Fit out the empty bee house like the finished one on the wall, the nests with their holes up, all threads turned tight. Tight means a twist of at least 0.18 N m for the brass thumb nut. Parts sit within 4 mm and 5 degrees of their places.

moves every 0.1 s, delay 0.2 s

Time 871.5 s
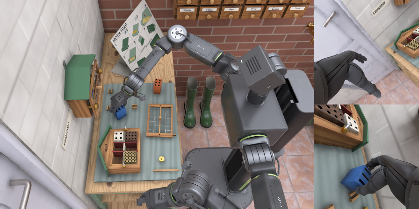C555 R452766426485597519422500438055t513504605i520573606m505572605r492534556l482533550e526696483 L500702297500600500600500504081t513511603i520411604m506410605r492466556l482467550e584688263

Ri500497500
Ri500496500m500500501
Rt500506500i500498500m500497500
Rt500514500i499496500m500494500r500500498l501501498
Rt501520498i499493499m500491498
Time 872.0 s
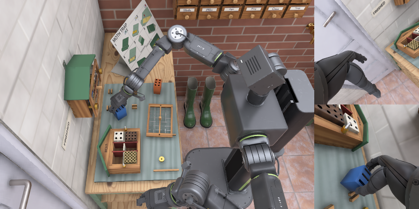C555 R452766426485597519422500438055t513503605i520570606m505572605r492534556l482533550e526696483 L500702297500600500600500504081t513511603i520411604m506410605r492466556l482467550e584688263

Rt501518499i499492499m500492499r500500497l501500498
Rt501518498i500489499m500490498l500500498
Rr500500498l500500498
Rr500500498l500500498
R501497500i499490499r500500498l500500498
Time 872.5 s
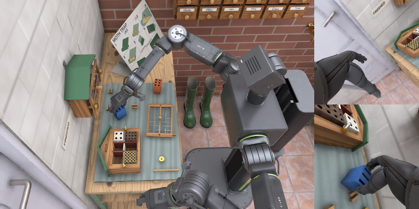C555 R452766426485597519422500438051t513506605i520570605m505570605r492534552l482533547e526696483 L500702297500600500600500504081t513511603i520411604m506410605r492466556l482467550e584688263

R501485499e502490499
R501470497r500500498l500501498
R502454491
R503444483
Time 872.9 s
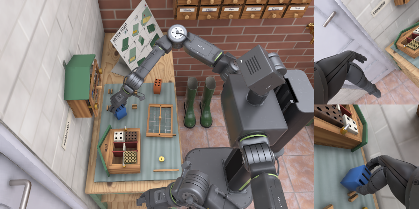C555 R452764426485597519422500438051t513506605i520570605m506570605r492533550l482533545e526695483 L500702297500600500600500504081t513511603i520411604m506410605r492466556l482467550e584688263

R504445472500497500500t501519498i499491499r499501499l500501499
R504451464500493500500e496479481
R504463459500486501500e493486479
R505472457499481501500r500501499e491493479
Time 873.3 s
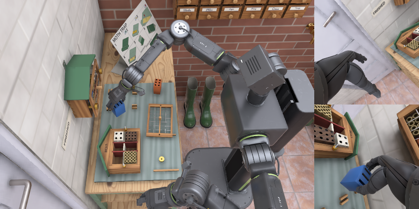C555 R452745418485597519424500435051t513506605i520570605m506570605r492534548l482535543e526687479 L500702297500600500600500504081t513511603i520411604m506410605r492466556l482467550e584688263

R505481456499478500500
R505487456499477500500
R505492458500477500500
R505496460500478500500
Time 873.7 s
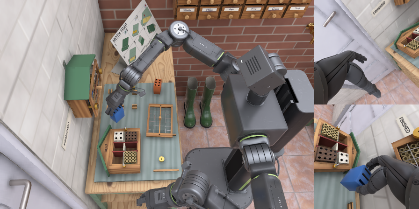C555 R453738405481597515438500422051t513506605i520570605m506570605r492535548l482535543e524685474 L500702297500600500600500504081t513511603i520411604m506410605r492466556l482467550e584688263

R505498460499479500500
R505499458499479500500e487513473
R505500456499478500500e487514469
R505501455499477501500e487516466
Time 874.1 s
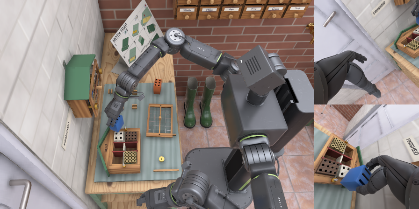C555 R454737389478597509462500407051t513506605i520570605m506570605r492535547l482535543e519689464 L500702297500600500600500504081t513511603i520411604m506410605r492466556l482467550e584688263

R505504454499476501500e487520462
R505506454499476501500e488521458
R506511453500479500500
R506516453500484500500
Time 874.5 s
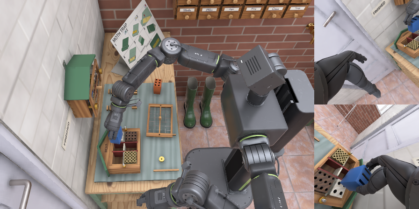C555 R455738375476597503485500401051t513506605i520570605m506570605r492535547l482535543e515693456 L500702297500600500600500504081t513511603i520411604m506410605r492466556l482467550e584688263

R505522461500490500500
R504524473
R503519486
hold
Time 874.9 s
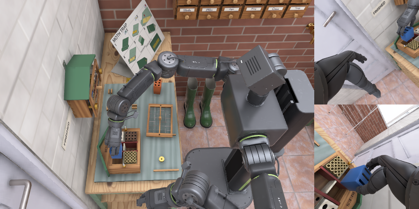C555 R456744359476597499503500400051t513506605i520570605m506570605r492535547l482535543e512701439 L500702296500600500600500504081t513511603i520411604m506410605r492466556l482467550e584688263

R501503499499500501500
hold
hold
hold
